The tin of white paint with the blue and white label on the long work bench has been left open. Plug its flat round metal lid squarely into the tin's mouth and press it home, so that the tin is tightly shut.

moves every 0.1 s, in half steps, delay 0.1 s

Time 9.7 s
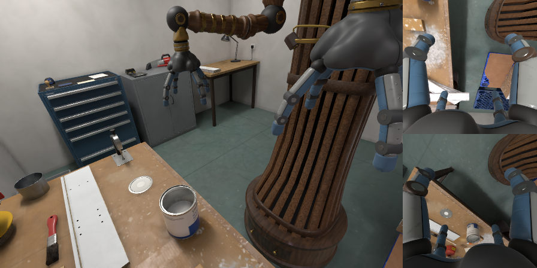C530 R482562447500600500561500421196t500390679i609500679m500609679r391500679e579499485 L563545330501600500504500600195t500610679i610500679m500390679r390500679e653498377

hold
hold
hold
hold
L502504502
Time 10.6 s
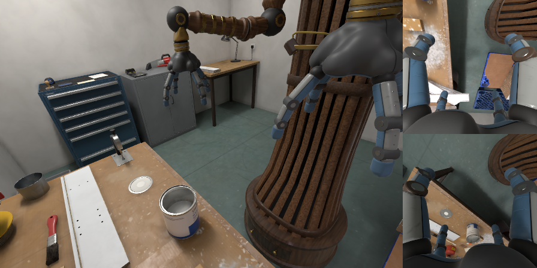C530 R482562447500600500561500421196t500390679i609500679m500609679r391500679e579502485 L564548331501600500504500600195t500610679i610500679m500390679r390500679e654500377

Re488534503 L502532502e494534501
Re488538503 L502536502e494538501
Re486540505 L502538502e496540502
Re484540505 L504540502e496540500
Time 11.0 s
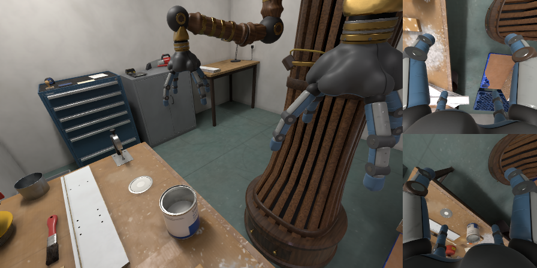C530 R482562447500600500561500421196t500390679i609500679m500609679r391500679e578509485 L564556331501600500504500600195t500610679i610500679m500390679r390500679e654507377

Re484540505 L504538502e496540500
Re484538505 L504534502e496538502
Re484534505 L502532502e494534501
R502500502e484530505 L502528502e494530501
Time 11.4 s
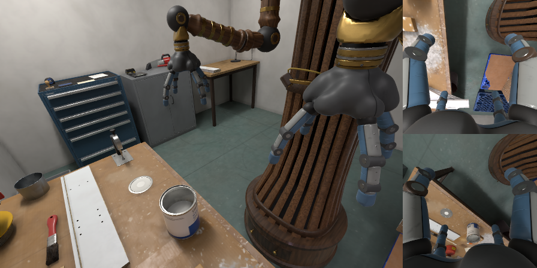C530 R482562447500600500561500421196t500390679i609500679m500609679r391500679e575520486 L564565331501600500504500600195t500610679i610500679m500390679r390500679e654518377

Re486524505 L502522502e496524502
R500500502 L504514502e496516500
L504508502e496508500
Le496502502
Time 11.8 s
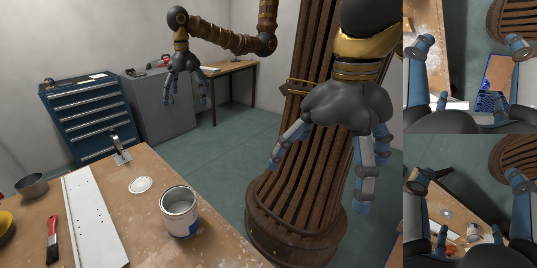C530 R482562447500600500561500421196t500390679i609500679m500609679r391500679e574523486 L564569331501600500504500600195t500610679i610500679m500390679r390500679e654521377

hold
hold
hold
R489500487t500505500i495500500m500495500r505500500
R472500472t500510500i490500500m500490500r510500500
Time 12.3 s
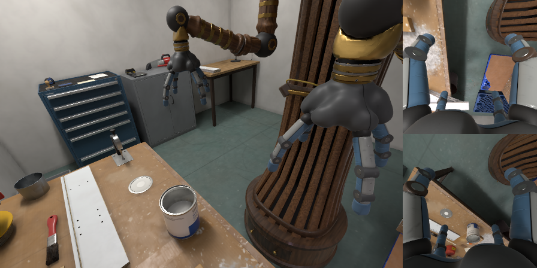C530 R482562447500600500561500421196t500391679i609500679m500609679r391500679e574523486 L564569331501600500504500600195t500610679i610500679m500390679r390500679e654522377

R454500454t500511500i489500500m500489500r511500500
R443500441t500509500i489500500m500489500r511500500
R435500434t500507500i489500500m500489500r511500500
R434500432t500505500i489500500m500489500r511500500
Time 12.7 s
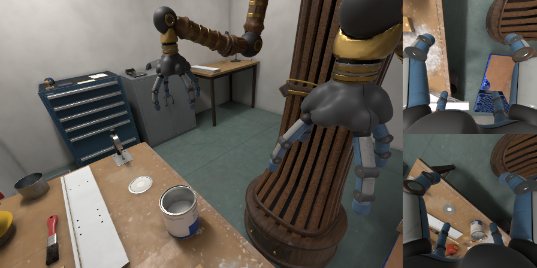C530 R471563435500600501561500421173t500404679i596500679m500596679r404500679e558522489 L564569331501600500504500600195t500610679i610500679m500390679r390500679e654522377

R434502432t500505500i489500500m500489500r511500500
R436502432t500506500i489500500m500489500r511500500
R436502430t500508500i489500500m500489500r511500500
R434504430t500509500i491500500m500491500r509500500
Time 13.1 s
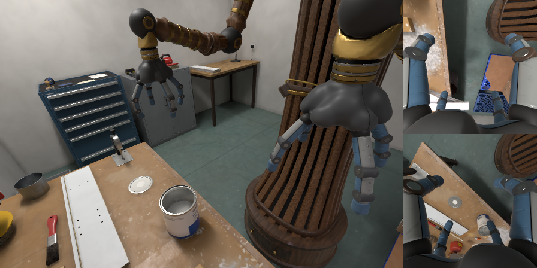C530 R456564420501600501561501421152t500411679i582500679m500582679r418500679e535516487 L564569331501600500504500600195t500610679i610500679m500390679r390500679e654522377

R434506430t500509500i496500500m500496500r504500500
R434508432t500509500i497500500m500497500r503500500
R436510432t500499500i497500500m500497500r503500500
R438510432t500506500i483500499m500483499r517500499
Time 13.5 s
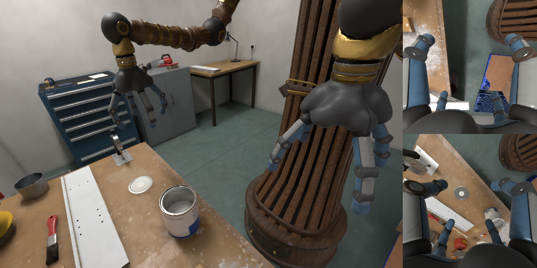C530 R441566404501600501561500421134t500422679i576500679m500576679r424500679e516505479 L564569331501600500504500600195t500610679i610500679m500390679r390500679e654522377

R445510441t500501500i499500500m500499500r501500500
R454510450t500504500
R465510461t500502500i508500500m500508500r492500500
R474508472
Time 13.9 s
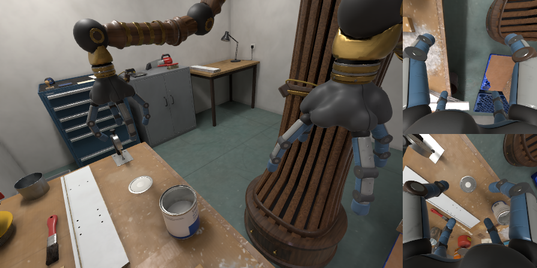C530 R429569391501600501561500421129t500424679i572500679m500572679r428500679e503493466 L564569331501600500504500600195t500610679i610500679m500390679r390500679e655522377

R487502485
hold
R502498502
hold
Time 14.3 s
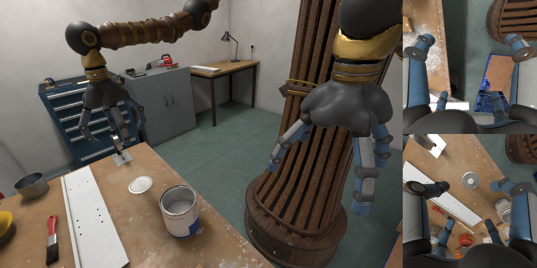C530 R426570388501600500561500421129t500426679i574500679m500574679r426500679e500488461 L564569331501600500504500600195t500610679i610500679m500390679r390500679e655522377

hold
R502504500e492498497 L502506502e490508503
R502516500e492510497 L504516502e490518501
R502526502e496524496 L504528502e492530501
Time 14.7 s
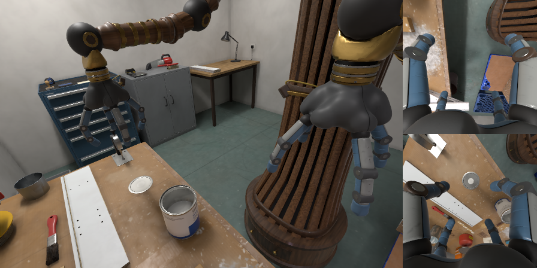C530 R426571388500600500561500421129t500426679i574500679m500574679r426500679e500489462 L564570331501600500504500600195t500610679i610500679m500390679r390500679e654522377

R504536502e497532494 L504538502500500500500e492538501
R504546502e497534494 L504546502e494542501
R502550502e497534492 L504552502e496542502
R502544502e497534492 L504546502e496542502
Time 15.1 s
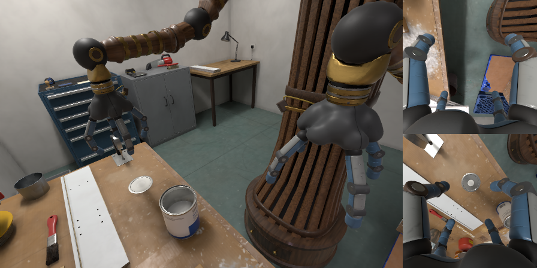C530 R426581388500600500561500421129t500426679i574500679m500574679r426500679e500497462 L564579331501600501504499600195t500610679i610500679m500390679r390500679e654530377

R502538500e497536494 L504538502e494542501
R502540500e497536492 L504540500e494542503
R502540502e497536492 L504544500e494542503
R502540502e497536494 L502542502e494542503
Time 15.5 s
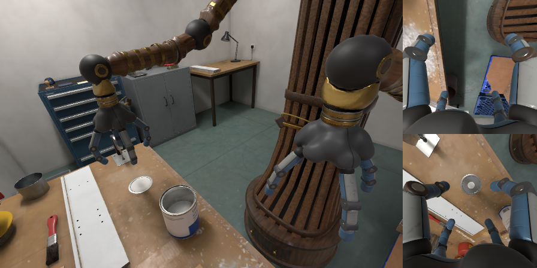C530 R426592388500600500561500421129t500426679i574500679m500574679r426500679e500508462 L564591331501600501504499600195t500610679i610500679m500390679r390500679e655541376

R502540500e497536494 L502540502e492542503
R502538500e497536494 L504538502e492542503
R504536500e497536494 L504538502e494542503
R504538502e497536494 L504540502e494542503
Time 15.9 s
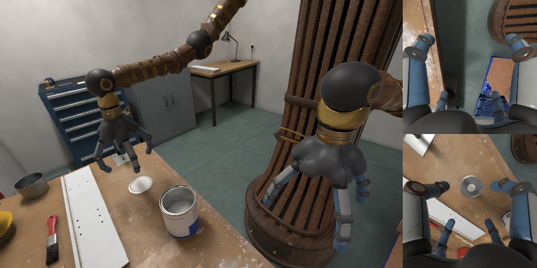C530 R426601388500600500561500421129t500426679i574500679m500574679r426500679e500518462 L564600331501600500504499600195t500610679i610500679m500390679r390500679e655551377

R502538502e497536494 L504540502e494542503
R502540502e497536494 L502540502e494542501
R502540500e497536494 L502540502e494542501
R502534500e496536496 L504536502e492542503
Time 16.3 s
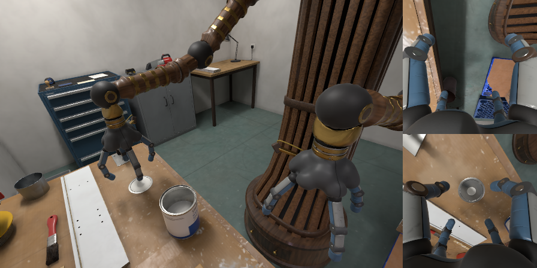C530 R426609388500600500561500421129t500426679i574500679m500574679r426500679e500525462 L564608331501600500504500600195t500610679i610500679m500390679r390500679e655558376

R502522500e496534498 L504524502e490540505
R502510502e496518496 L504512502e490524505
Re497500494 L504504502e492506503
Le494498501
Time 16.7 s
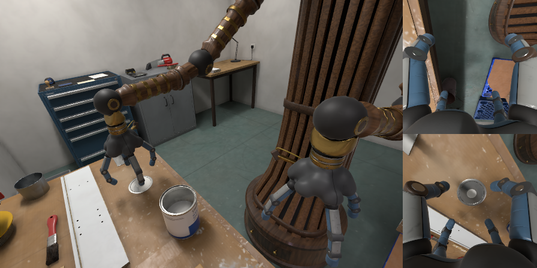C530 R426614388500600500561500421129t500426679i574500679m500574679r426500679e500533462 L564612331501600501504499600195t500610679i610500679m500390679r390500679e654566377

hold
hold
R506516503t500502500i497500500m500497500r503500500
R509534507t500508500i492500500m500492500r508500500
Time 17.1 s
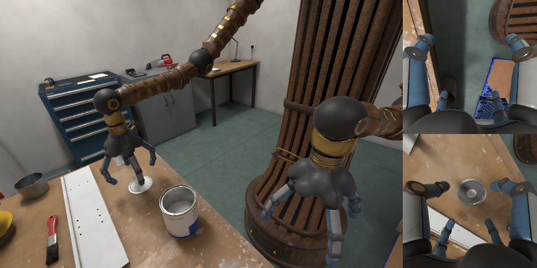C530 R426614388500600500561500421129t500426679i574500679m500574679r426500679e500532462 L564612331501600500504499600195t500610679i610500679m500390679r390500679e654565377

R511546507t500502500i499500500m500499500r501500500
R508550505t500504499i494500499m500494499r506500499
R506546505500500502500t500502500i498500500m500498500r502500500
R504536502t500505500i495500500m500495500r505500500
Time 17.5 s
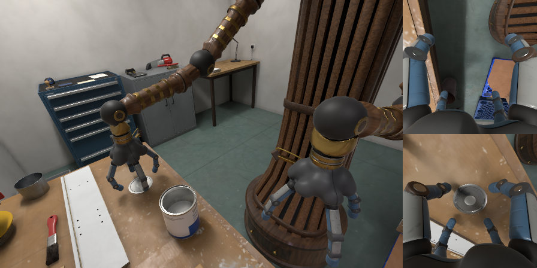C530 R428626389500600500562500421117t500431679i568500678m500568678r432500678e502533460 L564612331501600500504500600195t500610679i610500679m500390679r390500679e654565377

R504524502t500505500i495500500m500495500r505500500
R502514502t500501500i499500500m500499500r501500500
R502506500t500506499i492500499m500492499r508500499
Rt500508499i488500499m499488499r512500499
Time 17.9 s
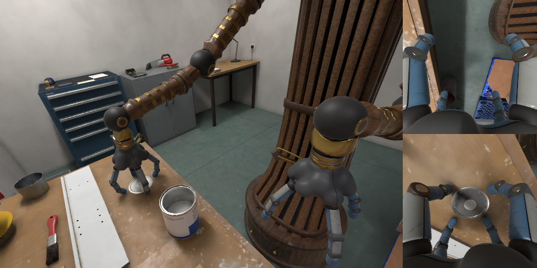C530 R428629389500600500561500421111t500435679i565500678m501566678r435500678e502533459 L564612331501600500504500600195t500610679i610500679m500390679r390500679e654565377

Rt500511498i483500498m499483498r517500498
Rt500512498i482500497m500483497r517500497
Ri487500498m500488498r511500498
Rt500507500i488500499m500490499r510500499
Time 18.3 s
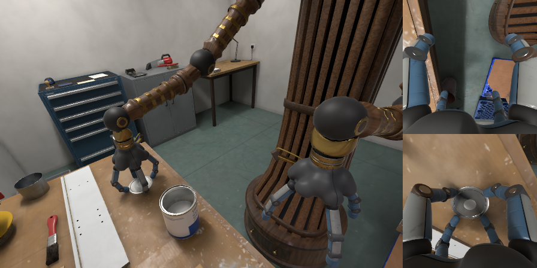C530 R428629389500600500561500421086t500448677i555500677m500553677r447500677e502532459 L564612331501600501504499600195t500610679i610500679m500390679r390500679e654565377

Rt500505499i487501498m500489498r511501498
Rt500506499i486501498m500488498r512501498
Ri485501497m500487497r513501497
hold
R504504504
R506486503
R510460499
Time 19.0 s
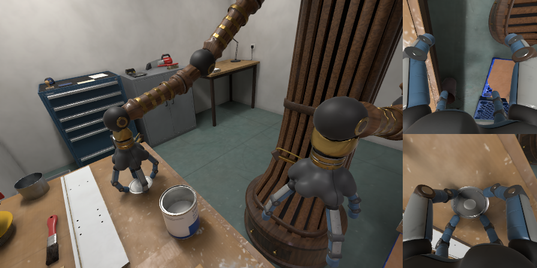C530 R428629389500600500561500421084t500449678i554500678m500552678r447499678e502532459 L564613331501600500504499600195t500610679i610500679m500390679r390500679e654565377

R517430485t500507498
R530416477
R541412465
R548416458
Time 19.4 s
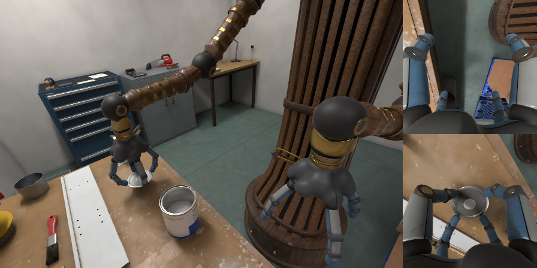C530 R431616386499600500561500421084t500449678i554500678m500552678r447499678e504536462 L564612331501600500504499600195t500610679i610500679m500390679r390500679e654565377

R552424450
R559430447
R563438443
R568446438
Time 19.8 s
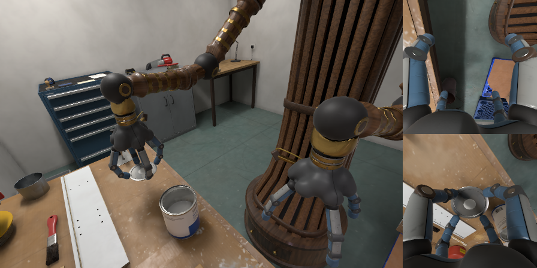C530 R443599376499600500561501421084t500449678i554500678m500552678r447499678e506537460 L564612331501600501504499600195t500610679i610500679m500390679r390500679e654565377

R570454434e501484460
R574464434e504484458
R574478434
R572486432
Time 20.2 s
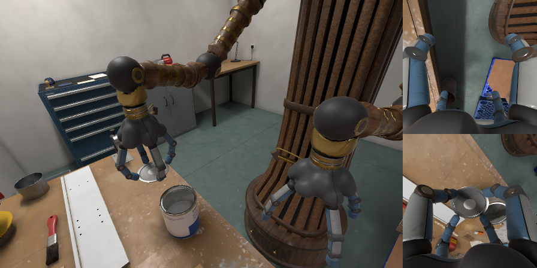C530 R458590362499600500561501421084t500449678i554500678m500552678r447499678e508535452 L564612331501600501504499600195t500610679i610500679m500390679r390500679e654566377

R565496439
R557504449
R543508462
R530506475
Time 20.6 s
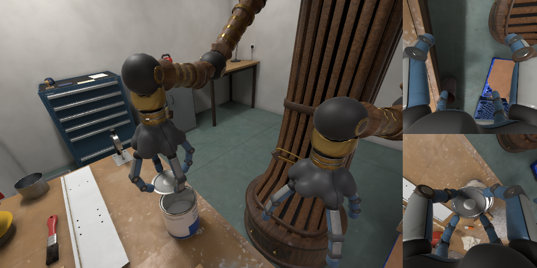C530 R472589348499600501561501421084t500449678i554500678m500552678r447499678e512533443 L564613331501600501504499600195t500610679i610500679m500390679r390500679e654565377

R517502489
hold
hold
hold
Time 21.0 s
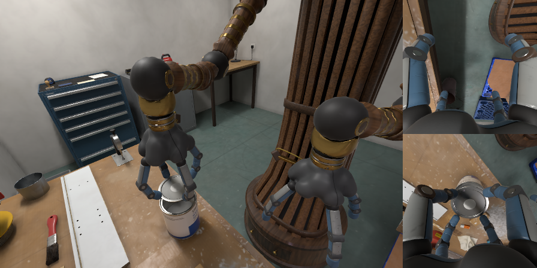C530 R477590344499600500561501421084t500449678i554500678m500552678r447499678e513533441 L564613331501600501504499600195t500610679i610500679m500390679r390500679e654565377

hold
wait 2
R502496504
hold
hold
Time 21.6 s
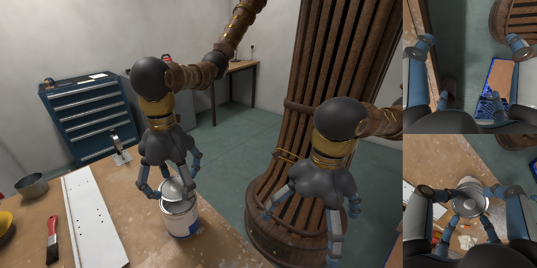C530 R477590344500600500561500421084t500449678i554500678m500552678r447499678e513533441 L564613331501600501504499600195t500610679i610500679m500390679r390500679e654565377

hold
R500516500
R500536496
R502540496
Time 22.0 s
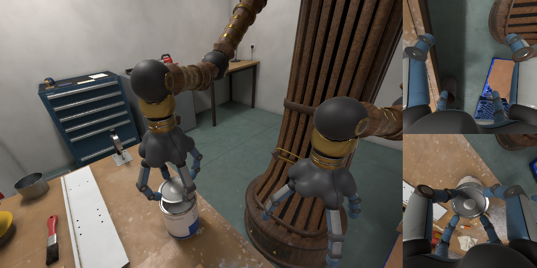C530 R476594344500600500561500421084t500449678i554500678m500552678r447499678e514533441 L564613331501600501504499600195t500610679i610500679m500390679r390500679e654565377

R502534500
R502522502
R502514502
R502510502
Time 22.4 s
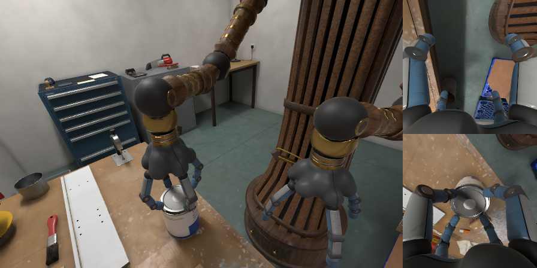C530 R476599343500600500561500421084t500449678i554500678m499552678r447499678e515534440 L564613331501600501504499600195t500610679i610500679m500390679r390500679e654565377

R502514504
R502520504
R502522504
R502522504
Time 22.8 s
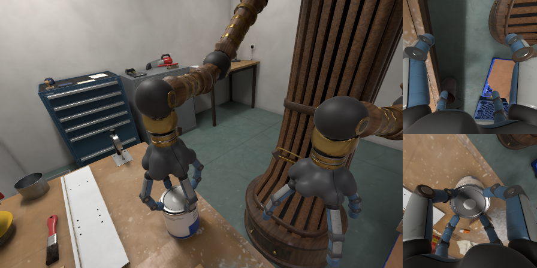C530 R476600343500600500561500421084t500449678i554499678m499552678r447499678e515533440 L564612331501600500504499600195t500610679i610500679m500390679r390500679e654565377

R502520504
R502512504
R502502504
R502494504
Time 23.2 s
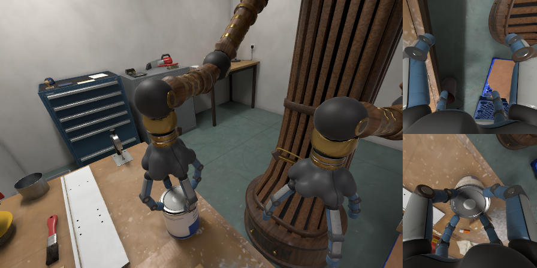C530 R476599343500600500561500421084t500449678i554499678m500552678r447499678e515533440 L564613331501600501504499600195t500610679i610500679m500390679r390500679e654565377

R502488504
hold
R502488502
hold
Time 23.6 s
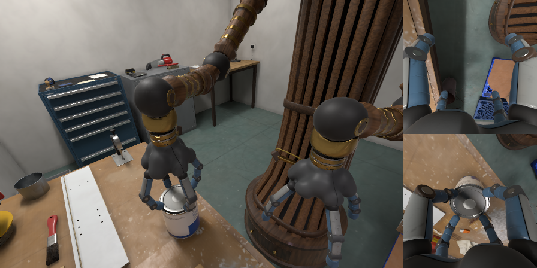C530 R476599343500600500561500421084t500449678i554500678m500552678r447499678e515534441 L564613331501600501504499600195t500610679i610500679m500390679r390500679e654566377

hold
hold
R502502502t500506498
R502508502
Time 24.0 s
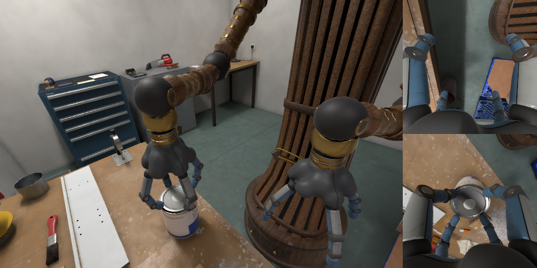C530 R476599343500600500561500421083t500449678i554499679m500552678r447499678e515534440 L564612331501600501504499600195t500610679i610500679m500390679r390500679e654565377

R502504504t500502499i490501497m500493498r508501498
Rt500495501i500501500m501502500r499501500
Rt500491501i506500500m501508500r493501500
Rt500490502i508500501m501510501r492501501
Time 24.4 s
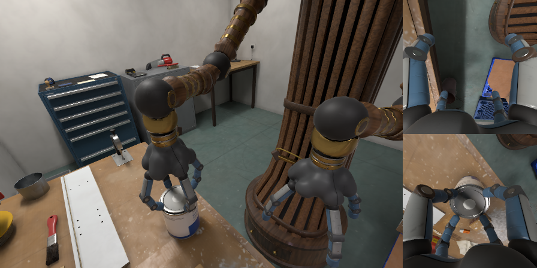C530 R476599343500600500561500421086t500447678i554500678m499552678r447499678e515534440 L564612331501600501504499600195t500610679i610500679m500390679r390500679e654565377

Rt500494501i509500501r491501501
Ri504500500m500504500r496500500
Rm500501500r499500500
R502494502t500497500i502500500m500502500r498500500
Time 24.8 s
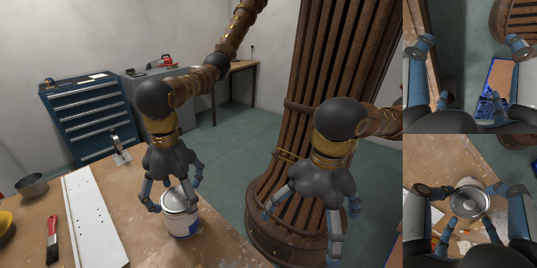C530 R477600343500600500561500421103t500439679i562500679m500561679r438500679e515534440 L564613331501600501504499600195t500610679i610500679m500390679r390500679e654565377

R502476504t500492499i507500500m500508500r493500500
R503452506t500487500i513500500m500513500r487500500
R507426513
R512410521
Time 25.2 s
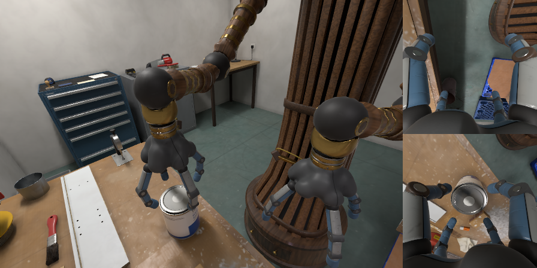C530 R477592344499600500561500421121t500429679i570500679m500570679r430500679e515534441 L564613331501600501504499600195t500610679i610500679m500390679r390500679e654565377

R519414532
R527430538
R525450538
R521466532
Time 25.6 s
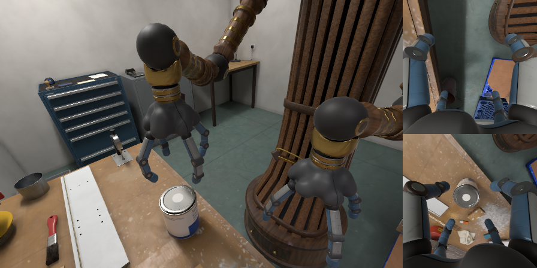C530 R481575350499600499561500421129t500426679i574500679m500574679r426500679e514536445 L564613331501600501504499600195t500610679i610500679m500390679r390500679e654565377

R512484519
hold
R502500502
hold
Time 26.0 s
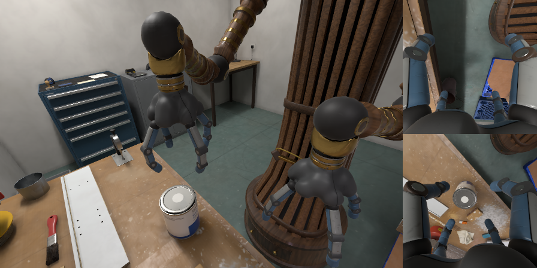C530 R483572354499600500561500421129t500426679i574500679m500574679r426500679e514538447 L564613331501600501504499600195t500610679i610500679m500390679r390500679e654565377

hold
hold
hold
R500498502
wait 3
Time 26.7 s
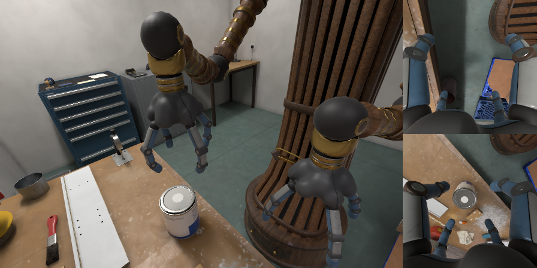C530 R483572354500600500561500421129t500426679i574500679m500574679r426500679e514537447 L564613331501600501504499600195t500610679i610500679m500390679r390500679e654565377

hold
hold
hold
hold
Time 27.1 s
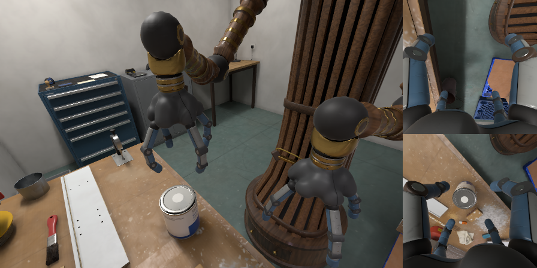C530 R483572354500600500561500421129t500426679i574500679m500574679r426500679e514537447 L564613331501600501504499600195t500610679i610500679m500390679r390500679e654565377

hold
hold
hold
hold
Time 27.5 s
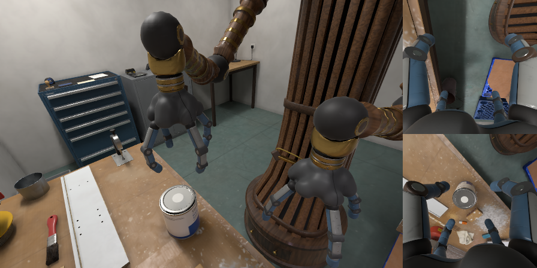C530 R483572354500600500561500421129t500426679i574500679m500574679r426500679e514537447 L564613331501600501504499600195t500610679i610500679m500390679r390500679e654565377

done
